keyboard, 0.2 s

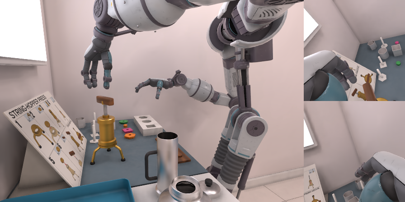R -29 160 1109, -50 52 -69, -87 -30 40, 119, tips 21 -14 152, 30 130 154, 6 130 155. L -195 61 680, 1 100 -1, 78 -1 -63, 66, tips 19 -16 153, 31 -105 155, 6 -100 154. Base. Camera 1192, 0 19 98, 100 1 0

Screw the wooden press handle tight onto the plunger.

L> a7 r27 s23 z4 index -1 4 0
